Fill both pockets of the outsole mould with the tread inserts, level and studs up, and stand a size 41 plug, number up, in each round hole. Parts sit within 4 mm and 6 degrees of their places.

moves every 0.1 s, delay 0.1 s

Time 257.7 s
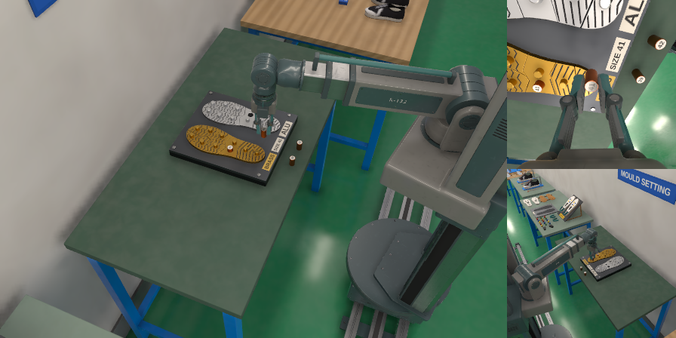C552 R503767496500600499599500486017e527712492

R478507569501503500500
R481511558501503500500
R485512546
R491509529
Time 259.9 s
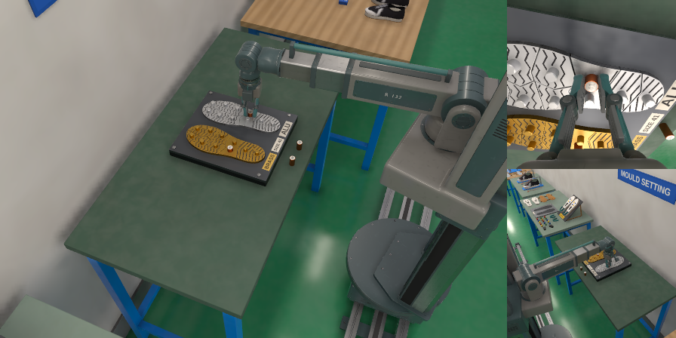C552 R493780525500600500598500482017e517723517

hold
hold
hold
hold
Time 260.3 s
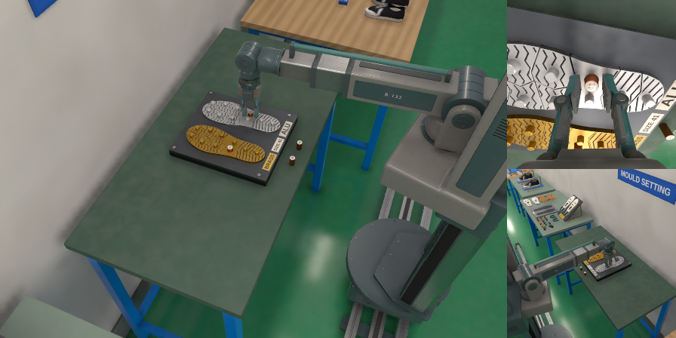C552 R493780525500600500598500482028e517723517

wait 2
R500487500
R500472500500500500540
R503452498500500500540
R508439497500500500540
R515430494500500500540
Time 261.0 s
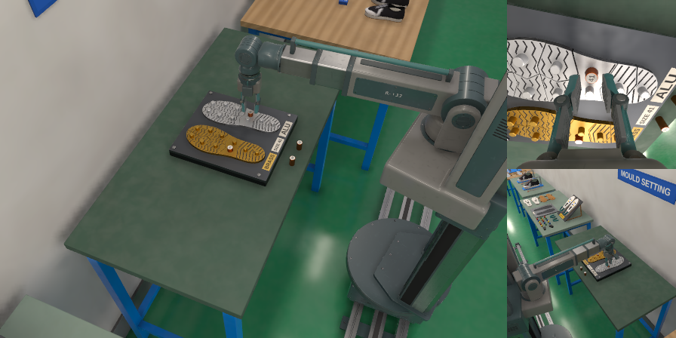C552 R493774525500600500598500482028e517717517

R520428492500500500540
R523435490500500500540
R522447491500500500538
R516465494
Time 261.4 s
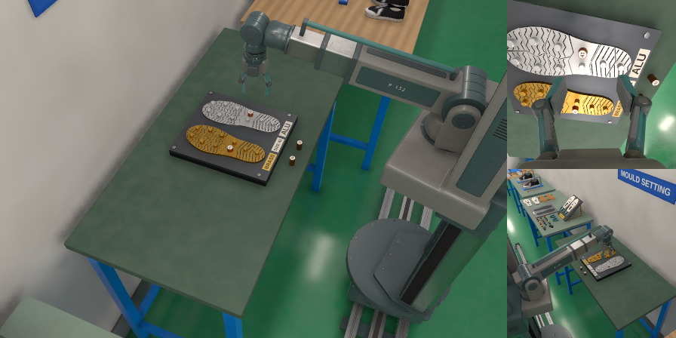C552 R499752523500600500598500482071e522699515

hold
hold
R501498499
hold
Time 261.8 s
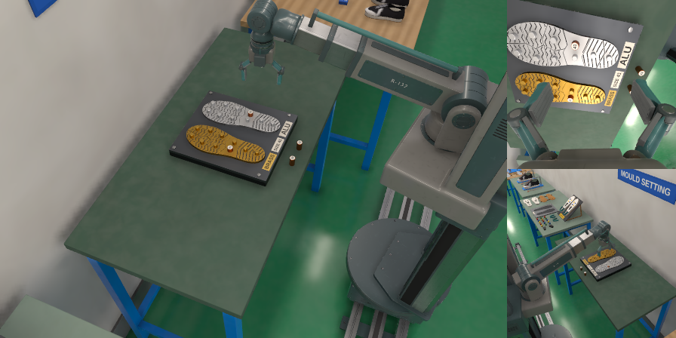C552 R502743521500600500598500482096e526692513

hold
R500500500
hold
hold
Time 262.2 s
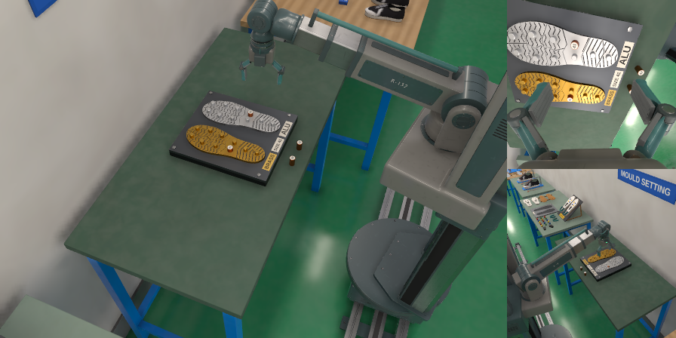C552 R503743521500600500598500482096e526692513

hold
hold
hold
hold
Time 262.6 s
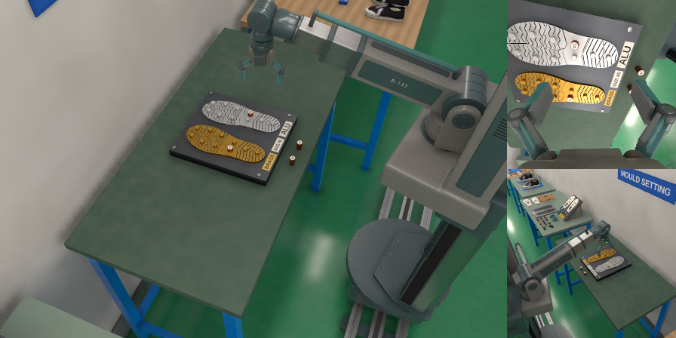C552 R503743521500600500598500482096e526692513

done
